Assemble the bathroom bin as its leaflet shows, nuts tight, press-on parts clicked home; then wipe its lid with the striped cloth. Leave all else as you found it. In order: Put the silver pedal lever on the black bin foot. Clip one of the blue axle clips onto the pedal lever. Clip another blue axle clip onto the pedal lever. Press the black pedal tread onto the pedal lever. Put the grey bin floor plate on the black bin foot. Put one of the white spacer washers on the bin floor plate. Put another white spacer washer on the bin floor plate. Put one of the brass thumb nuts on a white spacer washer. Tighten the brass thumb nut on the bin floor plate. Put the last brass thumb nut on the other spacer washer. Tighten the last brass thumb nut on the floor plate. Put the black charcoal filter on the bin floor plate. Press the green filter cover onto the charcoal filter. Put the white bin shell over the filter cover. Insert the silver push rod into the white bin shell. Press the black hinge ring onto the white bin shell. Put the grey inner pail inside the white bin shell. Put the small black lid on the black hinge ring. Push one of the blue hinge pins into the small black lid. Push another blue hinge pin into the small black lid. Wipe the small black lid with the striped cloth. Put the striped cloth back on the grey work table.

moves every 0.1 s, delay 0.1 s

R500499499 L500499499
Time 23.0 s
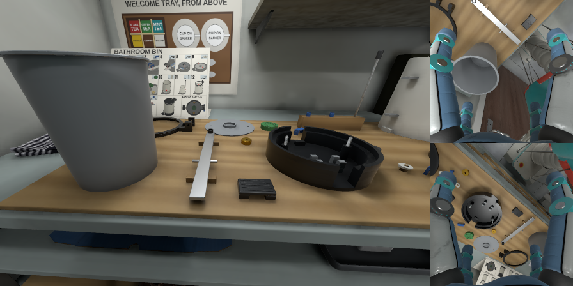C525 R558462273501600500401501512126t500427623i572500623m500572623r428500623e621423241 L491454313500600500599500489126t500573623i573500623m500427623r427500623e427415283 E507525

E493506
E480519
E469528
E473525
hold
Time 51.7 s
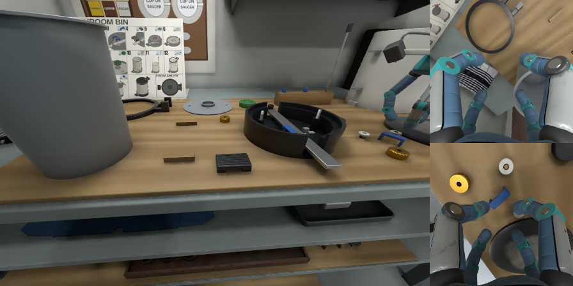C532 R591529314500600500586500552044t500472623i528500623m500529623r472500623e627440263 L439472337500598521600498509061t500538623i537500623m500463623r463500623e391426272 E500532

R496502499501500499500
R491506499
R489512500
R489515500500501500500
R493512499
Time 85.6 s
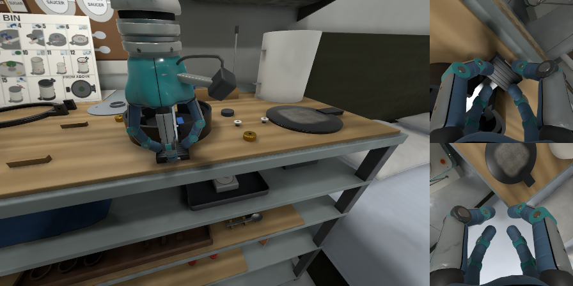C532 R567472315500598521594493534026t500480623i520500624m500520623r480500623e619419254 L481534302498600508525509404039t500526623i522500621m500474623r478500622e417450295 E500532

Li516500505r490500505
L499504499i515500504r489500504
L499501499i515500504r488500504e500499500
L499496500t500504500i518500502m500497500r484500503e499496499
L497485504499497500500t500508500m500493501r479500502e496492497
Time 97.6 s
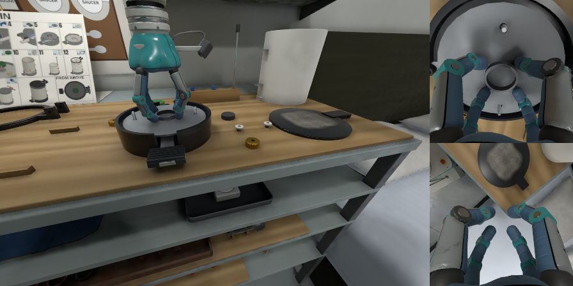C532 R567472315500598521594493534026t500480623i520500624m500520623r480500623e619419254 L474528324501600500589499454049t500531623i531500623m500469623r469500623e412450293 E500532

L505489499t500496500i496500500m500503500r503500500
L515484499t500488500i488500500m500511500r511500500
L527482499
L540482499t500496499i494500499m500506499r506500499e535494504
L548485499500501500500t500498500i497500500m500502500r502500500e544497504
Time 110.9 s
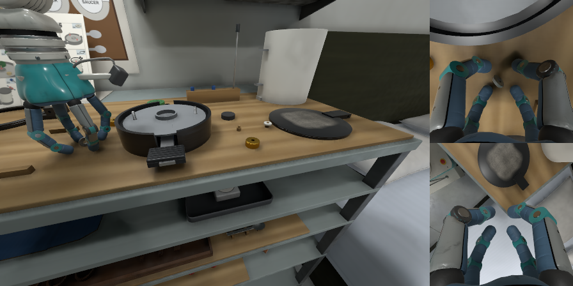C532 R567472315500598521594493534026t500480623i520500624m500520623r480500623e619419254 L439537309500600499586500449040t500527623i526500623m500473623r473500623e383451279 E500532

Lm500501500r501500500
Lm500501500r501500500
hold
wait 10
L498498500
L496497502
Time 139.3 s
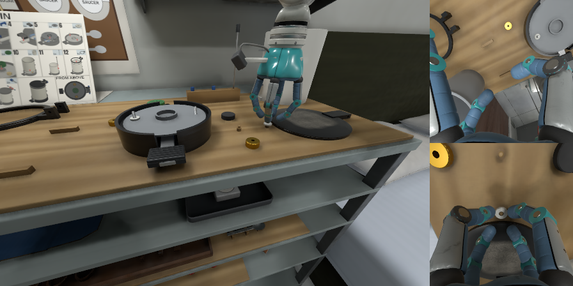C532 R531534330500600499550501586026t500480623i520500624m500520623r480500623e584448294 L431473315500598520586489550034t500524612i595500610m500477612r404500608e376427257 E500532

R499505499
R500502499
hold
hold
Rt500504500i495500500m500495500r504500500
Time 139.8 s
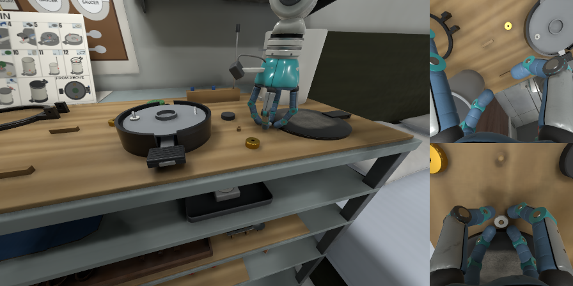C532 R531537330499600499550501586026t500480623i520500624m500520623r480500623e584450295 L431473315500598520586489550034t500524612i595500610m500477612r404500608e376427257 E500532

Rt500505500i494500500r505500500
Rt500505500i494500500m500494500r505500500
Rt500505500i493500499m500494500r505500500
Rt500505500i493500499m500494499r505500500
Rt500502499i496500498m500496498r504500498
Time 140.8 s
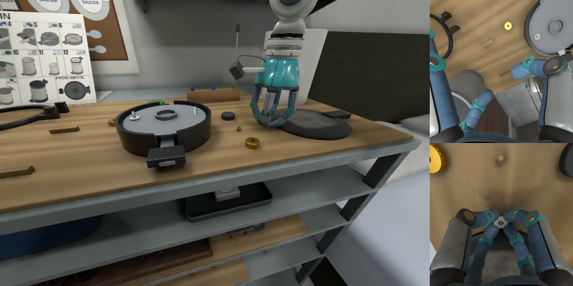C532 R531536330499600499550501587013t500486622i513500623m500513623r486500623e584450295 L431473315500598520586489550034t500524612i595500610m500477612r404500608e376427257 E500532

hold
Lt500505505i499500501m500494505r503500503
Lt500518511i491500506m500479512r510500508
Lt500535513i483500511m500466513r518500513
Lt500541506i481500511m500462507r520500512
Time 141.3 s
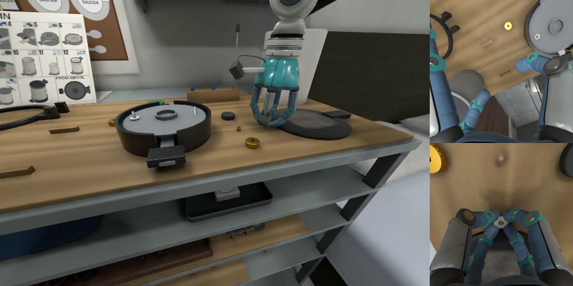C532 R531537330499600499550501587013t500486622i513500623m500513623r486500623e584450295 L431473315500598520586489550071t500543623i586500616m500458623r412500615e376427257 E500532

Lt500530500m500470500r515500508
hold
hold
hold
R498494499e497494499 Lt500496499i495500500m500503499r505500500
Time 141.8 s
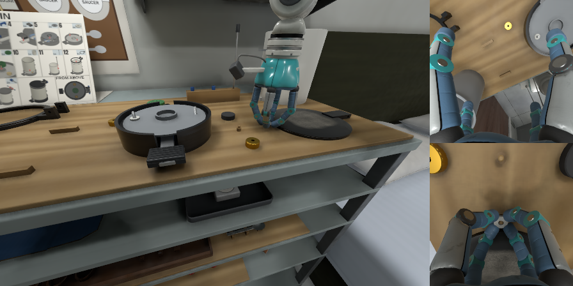C532 R531537330499600499550501587013t500486622i513500623m500513623r486500623e584450295 L431473315500598520586489550126t500573623i574500623m500428624r427500623e376427257 E500532

R495489499 Lt500488500i487500500m500511500r512500500
R485483498 Lt500488500m500511500r512500500
R473479498 Lt500490500i489500500m500511500r511500500
R461478498 Lt500494500i496500500m500503500r504500500
R454479497 Li496500500m500503500r504500500
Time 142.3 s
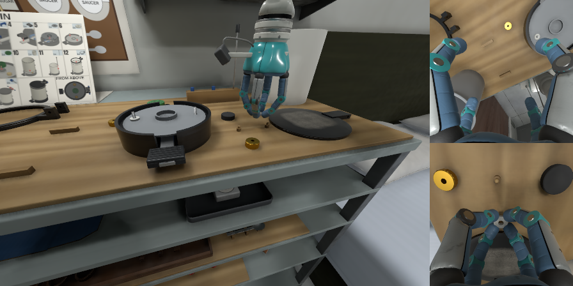C532 R519528330499600500550501586013t500486622i513500623m500513623r486500623e576446295 L432473315500598520586489550102t500557623i558500623m500442624r442500624e376427257 E500532

R451481496e458497501 Lt500505500i496500500m500503500r504500500
R451483496e457499499 Lt500501500i489500500m500510500r510500500
R452486495e459503498 Li499500500m500499500r499500500
R457491494e462506497 Lt500494500i496500500m500504500r504500500
R468496495e469506497 Lt500498500i504500500m500497500r496500500
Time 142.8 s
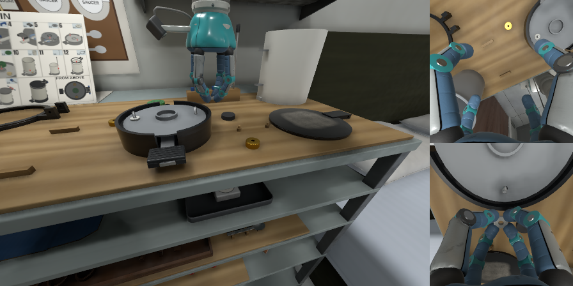C532 R494521328500600500550500586013t500487622i513500623m500513623r486500623e554446294 L432473315500598521586489550097t500557624i552500623m500446624r447500624e376427257 E500532

R480500496499500500500
R491500498
R498499499500500501500
R500499499
hold
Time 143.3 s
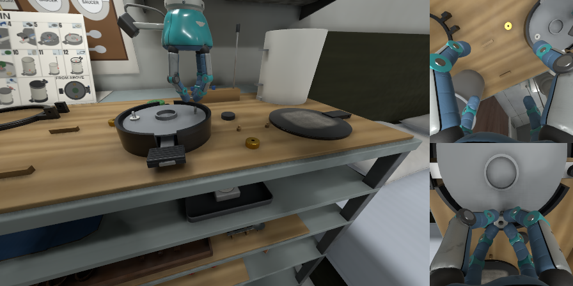C532 R488521327499600499550501586013t500487622i513500623m500513623r486500623e549448293 L432473315500598520586489550098t500556624i555500623m500444624r444500624e376427257 E500532

hold
R503502500502500500500
R505505500503500500500i492499496r508499496
R504505500i492499496r508499496
R503505500501500500500i492499496m499493496r508499496
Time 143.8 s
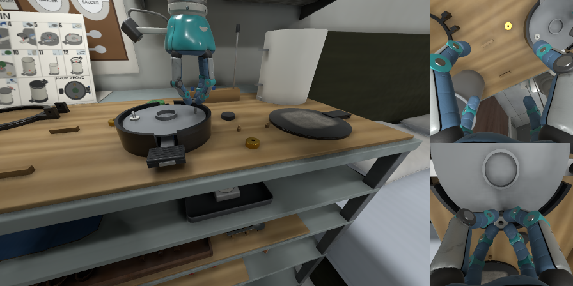C532 R489523328499600502550499586013t500487622i513500623m500513623r486500623e550448294 L432473315500598520586489550098t500556624i555500623m500444624r444500624e376427257 E500532

Ri492499496m499493496r508499496
Ri492499495r508499496
Ri492499496r508499496
Ri492499496r508499496
Ri492499496r508499496
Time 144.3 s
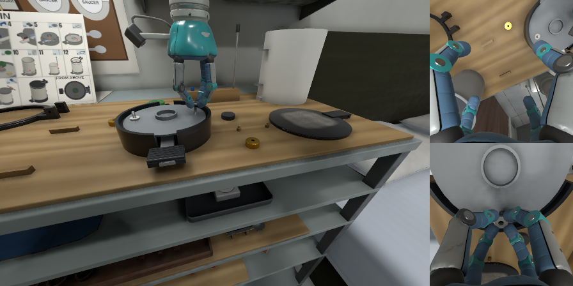C532 R490524328499600502550499586013t500487622i513500623m500513623r487500623e551448294 L431473315500598520586489550098t500556624i555500623m500444624r444500624e376427257 E500532

R500499500i492499496r508499496
Ri492499496r508499496
R499500499500500501500i492499496r508499496
R499501499i492499496r508499496
R500502499i492499496r508499496
R500504499i492499496r508499496
R500504499i492498496r508499496
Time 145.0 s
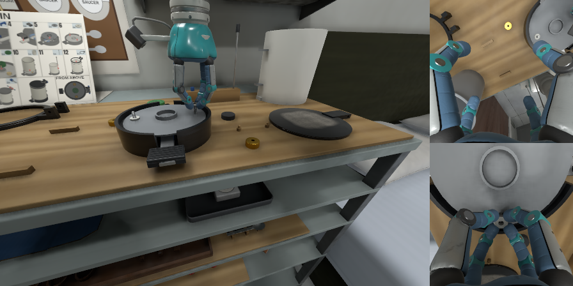C532 R490525328498600502550499586013t500487622i513500623m500513623r487500623e551449294 L431473315500598520586489550098t500556624i555500623m500444624r444500624e376427257 E500532

R500504500i492498496r508499496
R500503500i492498496m499493497r508498496
R500501499t500504499i493499497m499494498r507499497
R500500499t500503499i495499498m499496499r506499497
Ri495499498r506499497
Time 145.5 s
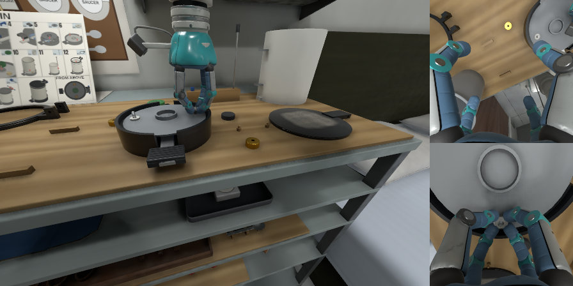C532 R490527328498600502550499586013t500486623i513500623m500513623r486500623e551450294 L431473315500598520586489550098t500556624i555500623m500444624r444500624e376427257 E500532

Ri494499497r506499497
Ri494499497r506499497
Ri496499498m500496498r505499498 L500500499t500494500i497500500m500502500r503500500
Rt500501499i499500499m500499499r502500499 L501505500t500486500i489500500m500510500r511500500
Rt500499500i501500500m500501500r499500500 L502512503499500500500i489500500
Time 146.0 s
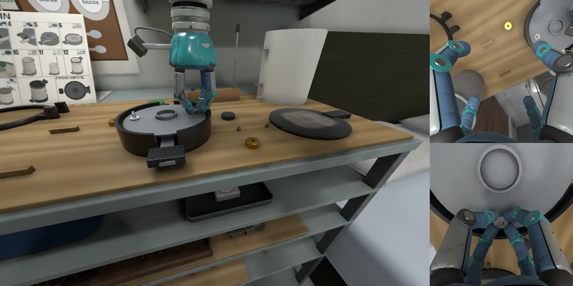C532 R490527328498600502550499586014t500486623i513500623m500514623r486500623e551450294 L432473315500598521586489550094t500553624i554500623m500445624r446500624e376427257 E500532

Rt500498500i502500500m500502500r498500500 L503525507497500500500i489500499m500510499r511500499e504504510
R500498500t500497500i503500500m500503500r497500500 L504537510496500500500i488500499m500511499r511500499e506507515
R501494499 L505543511496501500500t500498500i488500500m500512500r512500500
R502488498500501500500i503500500m500503500r499500500 L506546511495501500500t500494499i488500500m500512500r512500500
R510478497501501500500m500501500 L506547512495500500500t500488499i489500500m500512500r512500500
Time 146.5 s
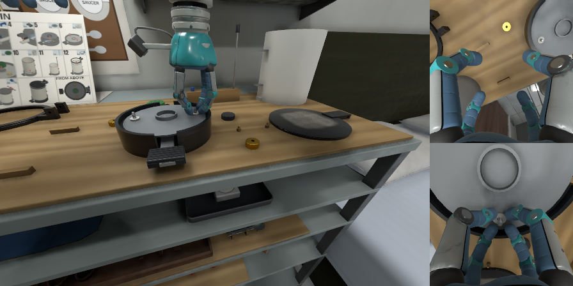C532 R490526328498600502550499586020t500483623i516500623m500517623r483500623e551449294 L434492320500599514587493550065t500542624i536500623m500462623r463500623e380432266 E500532

R520472496502502500500i501500500e522475496 L506547512495500500500t500488500i490500500m500512500r511500500
R532469495503503500500e533469494 L506547512495500500500t500488500i496500500m500505500r505500500
R541469493503504500500r499500500e541469492 L505546512496500500500t500495500i496500500m500505500r504500500
R544469492503504500500e544471488 L505544511496501500500t500495500
R545470491503504500500e544474485 L505541510496501500500t500497499i494500498m500507498r506500498
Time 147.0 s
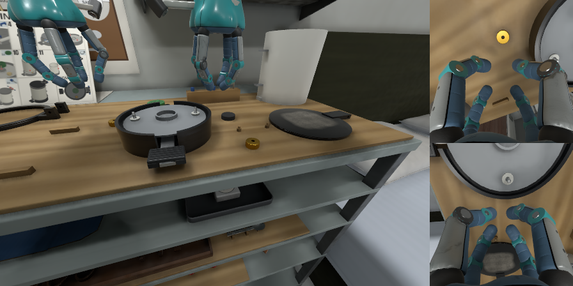C532 R505512326498600507555496583021t500483623i518500623m500518623r483500623e570434290 L436518326500600504587498550038t500526623i525500623m500474623r475500623e386444279 E500532

R546470491503505500500e544476482 L504530507498500500500t500498500i499500500m500501500r501500500
R546470492503505500500t500495500i504500500m500504500r496500500e543480480 L503517504499500500500t500498499i496500499m500505499r504500499
R546469491503504500500t500493500i506500500m500506500r494500500e542483477 L501507501t500501501i502500501m500499501r498500501
R545469491503504500500e540485475 Lt500500501i501500501r499500501
R545470491502504500500e539488473 Li502500501
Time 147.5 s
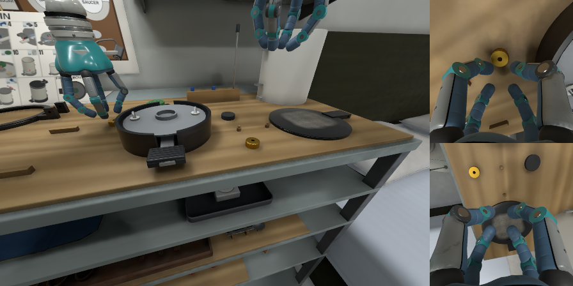C532 R530496321498599513562491578030t500478623i521500623m500521623r478500623e594422278 L438530329500600500587500549032t500524623i522500622m500478623r477500623e389449283 E500532

R546470492503504499500
R545470492503505499500 Lm500499500
R545470492503505500500
R543471491503504500500
R540473492503503500500
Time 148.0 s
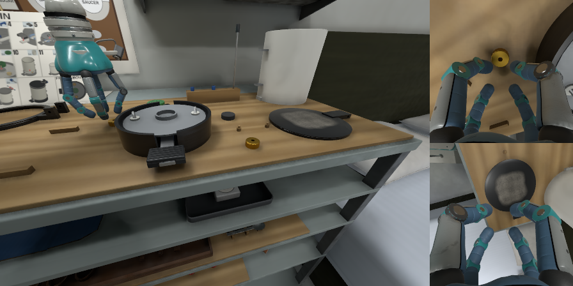C532 R555480318499598519568487572034t500476623i524500623m500524623r476500623e614420262 L438530329500600500587500550033t500524624i523500623m500477623r476500623e389449283 E500532

R529480494502503500500e517500479
R518487496
R508493498500501499500
hold
hold
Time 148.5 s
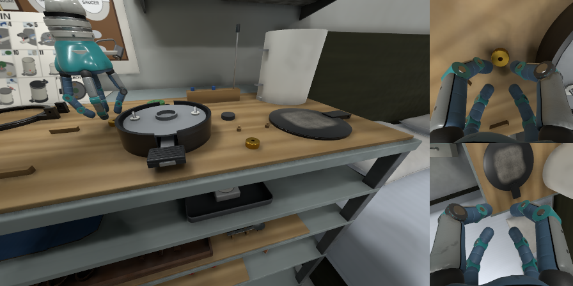C532 R566473316500598521571485569034t500476623i524500623m500524623r476500623e620421256 L438530329500600501587500550034t500524624i523500623m500476623r476500623e389449283 E500532

hold
R500498499 L501502503
L502507506
L502512508
R500499499 L501514508499500501500
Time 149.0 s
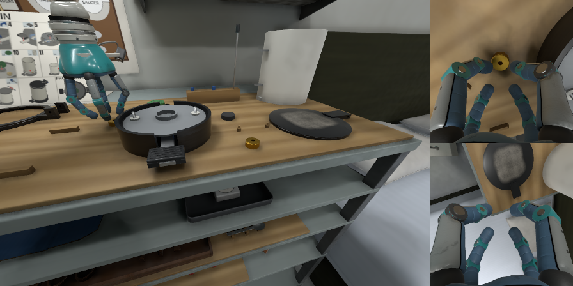C532 R566473316500598521571485569034t500476623i524500623m500524623r476500623e620421256 L438532331500600500587500549034t500524624i523500623m500476623r476500623e391452285 E500532

L500511505
L500507501
hold
hold
L501499499t500495500i496500500m500505500r505500500
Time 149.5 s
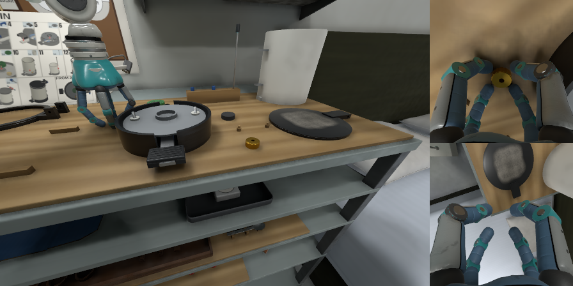C532 R566473316500598521571485569034t500476623i524500623m500524623r476500623e620421256 L438537333499600499587501549034t500524624i523500623m500476623r476500623e392454286 E500532

Lt500494500i495500500r506500500
Lt500494500i495500500m500506500r506500500
Lt500493500i495500500m500506500r506500500
Lt500494500i495500500m500506500r506500500
L499499499t500493499i495500500m500501499r506500499
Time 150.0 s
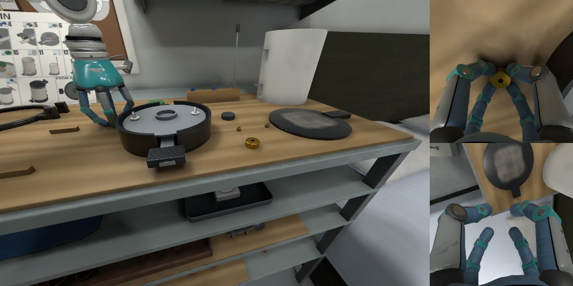C532 R566473316500598521571485569034t500476623i524500623m500524623r476500623e620421256 L439537333499600500587501549021t500517624i518500624m500482624r483500624e392454286 E500532

Lt500495497i495500498m500506497r505500497
Lt500491495i489500494m500513494r511500494
Lt500487492i483500490m500519490r517500490
hold
Lr517500491
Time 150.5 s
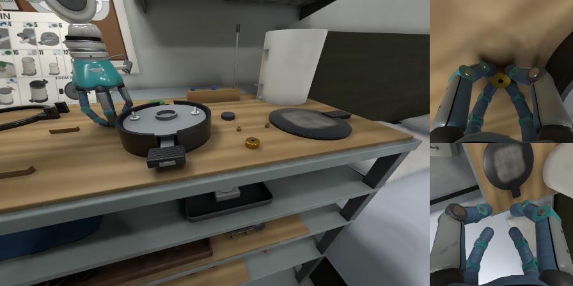C532 R566473316500598521571485569034t500476623i524500623m500524623r476500623e620421256 L438537333499600500587501549018t500515623i516500623m500484623r485500623e392454286 E500532

Lt500488494
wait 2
L501494499
L502488499500499500500
L505477496500496500500e501486497
L511468492500494500500e502479495
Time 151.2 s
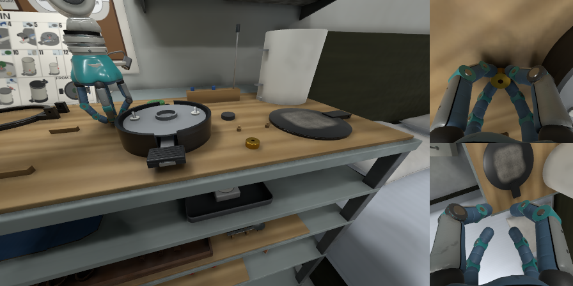C532 R566473316500598521571485569034t500476623i524500623m500524623r476500623e620421256 L440533333499600499586501552017t500515623i516500623m500484623r485500623e393451285 E500532

L520464486500491500500
L529467480500489500500
L534477476500489500500
L533488475499489500500
L526496481499492500500
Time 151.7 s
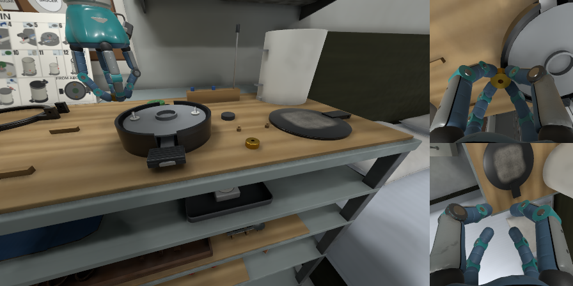C532 R566473316500598521571485569034t500476623i524500623m500524623r476500623e620421256 L454519323499600499574501567017t500515623i516500623m500484623r485500623e398442285 E500532

L517500487500494500500
L508501493
hold
L500499499
hold
L500498499500497500500
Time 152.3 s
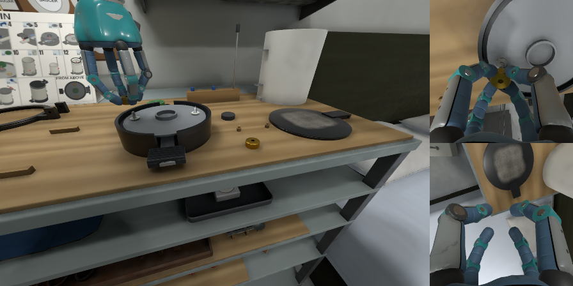C532 R566473316500598521571485569034t500476623i524500623m500524623r476500623e620421256 L459520319499600499571501571017t500515623i516500623m500484623r485500623e401441286 E500532

L500498499500481500500
L500498500500463500500e506492499
L500499500500455500500
L500498499501454500500
L500499498501454501500
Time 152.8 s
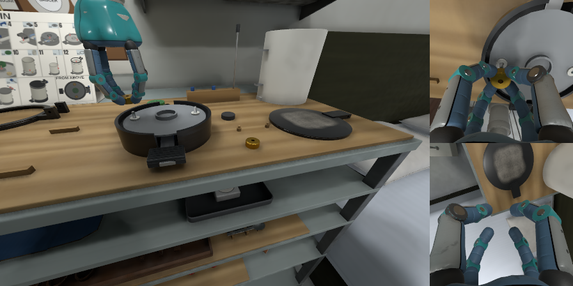C532 R566473316500598521571485569034t500476623i524500623m500524623r476500623e620421256 L459520319500600499524501597017t500515623i516500623m500484623r485500623e402437285 E500532

L500498499500453501500
L501498499500454500500e507490498
L500499499501453500500
L500499499501453501500i484499491r516499491
L500499499500457500500i484499491r516499491
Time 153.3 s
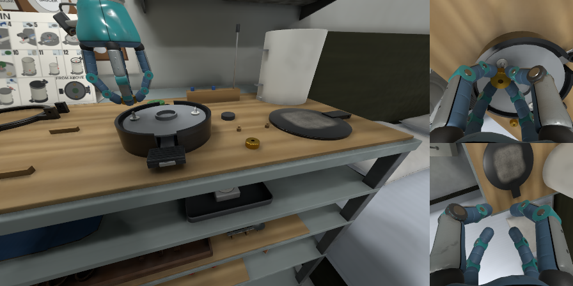C532 R566473316500598521571485569034t500476623i524500623m500524623r476500623e620421256 L459520319499600499440500580017t500515623i516500623m500484623r485500623e406433284 E500532

L500500500500473500500i484499491r517499491
L499501500i484499491r516499491
L499504500i484499491r516499491
L499507500501500499500i484499491r516499491
L500508500i484498492r516498491
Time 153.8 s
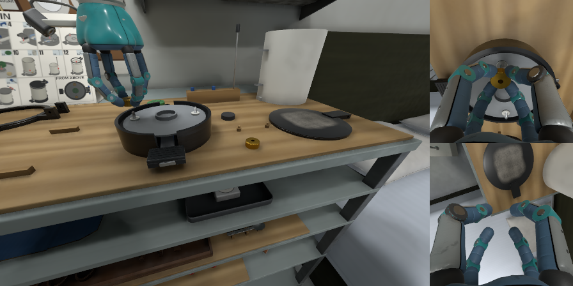C532 R566473316500598521571485569034t500476623i524500623m500524623r476500623e620421256 L459522320499600499418500557017t500515623i516500622m500484623r485500623e407433285 E500532

L500508500i484498492r516498491
L500507500i484498492r516498491
L500506499i484498492r516498492
L500504499i484498492r516498492
L500502499i484498492r516498492
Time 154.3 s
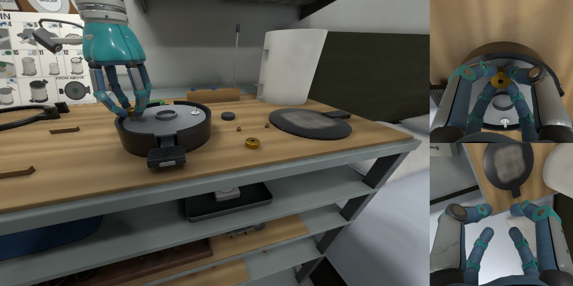C532 R566473316500598521571485569034t500476623i524500623m500524623r476500623e620421256 L459526320500600500418500557017t500515623i516500623m500484623r485500623e407435286 E500532

Li484498492r516498491
Li484498492r516498491
Li484498492r516498491
Li484498492r516498492
R499499500t500503500i496500500m500495500r504500500 L500499499500504500500i482498491m500519490r518498491
R495502501499502501500t500511500i489500500m500494500r511500500 L500499499500522500500t500486493i481498490m500520489r519498490
R488506503498505502500i494500500m500494500 L500499499500541500500i481498490m500521489r519498489
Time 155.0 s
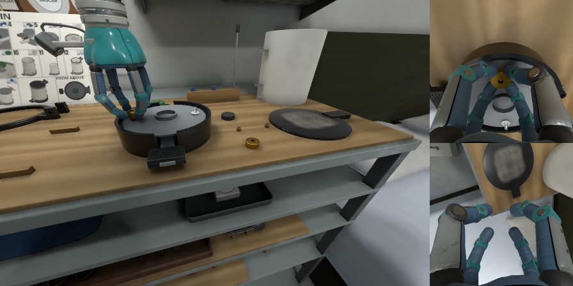C532 R566473316500598521571485569031t500478623i522500623m500522624r478500623e619421257 L459526320500600500421500562017t500515623i516500623m500484623r485500623e407436286 E500532

R477513506496508504500t500505500i494500500m500494500r505500500 L500499499500550500500i481498490r519498489e495508502
R468519509493511506500t500501500i498500499 L500499499500551500500i481498490r519498489
R464523510492514507500t500503498i492500497m500493497r506500497 L500499499500551500500i481498489r519498489
R461525511492515508500t500502500i498500500m500497499r502500500 L500499499500552500500i481498489r519498489
R461524511492515508500t500504498i494500497m500493496r507500497 L500499499500552500500i481498489r519498489
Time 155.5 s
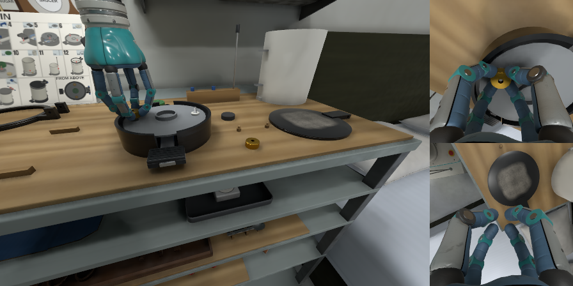C532 R551483320494599511584499554013t500487622i512500622m500513622r488500622e607422270 L459527320500600500503500600017t500515623i516500623m500484623r485500623e403441287 E500532

R461524511492514507500t500508496i488500494m500488494r512500494e471508526 L500499499500552500500i481498489r519498489
R460524511492514507500t500498501i501500501m500502501r498500501e470510525 L500499499500552500500i481498489r519498489e496506501
R460525511492515507500t500501500i498500499m500499500r502500499e471514525 L500499499501552500500i481498490r519498489
R461525511491515506500t500499501i501500501m500501501r499500501e470518524 L500499499501552500500i481498489r519498489
R461524511490514505500t500498502i504500502m500503502r496500502e468520523 L500499499500551500500i481498489r519498489
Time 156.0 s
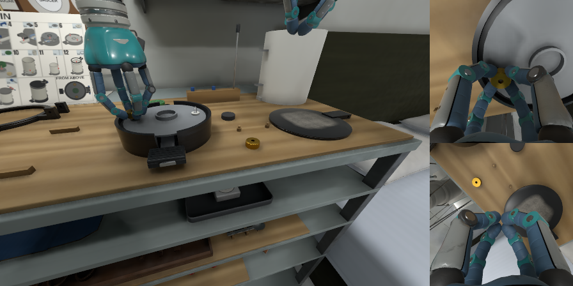C532 R529497326482598498595517527006t500490621i508500621m500509621r492500621e590429284 L459527320500600500584500553017t500515623i516500623m500484623r485500623e401445288 E500532

R461524510489514505500t500497502e467523522 L499499499500551500500i481498489r519498489
R461524510489514504500 L499499499500552500500i481498489r519498489
R461525511489514504500 L499499499500552500500i481498490r519498489
R460525511489514504500 L499499500500552500500i481498489r519498489
R462524510490514504500 L499499500500552500500i481498489r519498489e497504500
